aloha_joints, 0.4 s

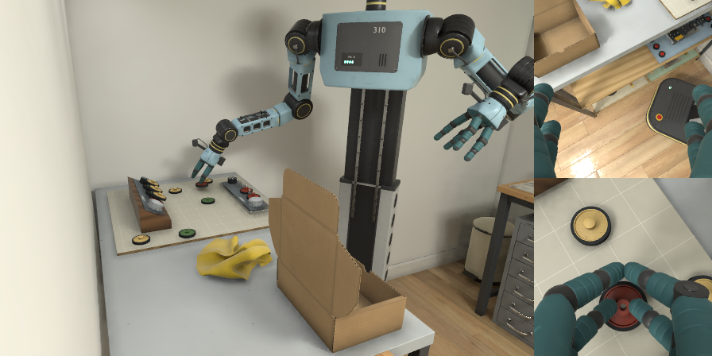R joints -31 8 37 99 4 -53 131, 226 -583 911, 19 -49 -85, -93 -38 1, 0, tips 19 -5 131, 19 8 131, -19 13 131, -19 -13 131. L joints -38 37 40 136 87 -87 32, 315 287 1165, 28 -58 -76, -92 -40 -4, 112, tips 19 66 131, 19 -66 131, -19 -66 131, -19 66 131. Torso joints 936. Base. Camera 1338 324 1374, -84 -45 -31, -48 88 2
[-0.663, 0.643, 0.700, 2.371, 1.526, -1.519, 0.560, 1.00, 0.019, 0.066, 0.131, 0.019, -0.066, 0.131, -0.019, -0.066, 0.131, -0.019, 0.066, 0.131, -0.537, 0.146, 0.654, 1.726, 0.063, -0.927, 2.287, 0.00, 0.019, -0.005, 0.131, 0.019, 0.008, 0.131, -0.019, 0.013, 0.131, -0.019, -0.013, 0.131, 0.936, 0.000, 0.000, 0.000]

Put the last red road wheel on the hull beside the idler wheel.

[-0.663, 0.643, 0.698, 2.370, 1.524, -1.517, 0.560, 1.00, 0.019, 0.066, 0.131, 0.019, -0.066, 0.131, -0.019, -0.066, 0.131, -0.019, 0.066, 0.131, -0.699, -0.163, 0.593, 2.115, -0.171, -1.065, 2.462, 0.00, 0.019, -0.003, 0.130, 0.019, 0.004, 0.129, -0.019, 0.007, 0.129, -0.019, -0.007, 0.129, 0.937, 0.000, 0.000, 0.000]
